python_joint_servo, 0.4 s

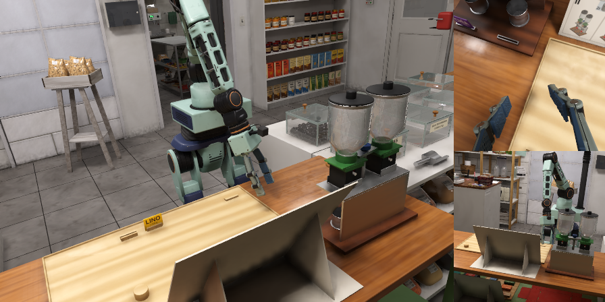R joints 38 35 24 129 54 5 -108, 472 -56 98, 34 19 -92, 56 -83 4, 76. Torso joints 439. Base. Camera 1256 -618 647, -80 45 -41, 52 85 -8
arm.servo_j([0.670, 0.611, 0.412, 2.257, 0.934, 0.083, -1.886])
arm.gripper.move(0.076)
torso.move(0.439)
base.move(0.000, 0.000, 0.000)

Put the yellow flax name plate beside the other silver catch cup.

arm.servo_j([0.825, 0.564, 0.234, 2.226, 0.843, 0.282, -2.008])
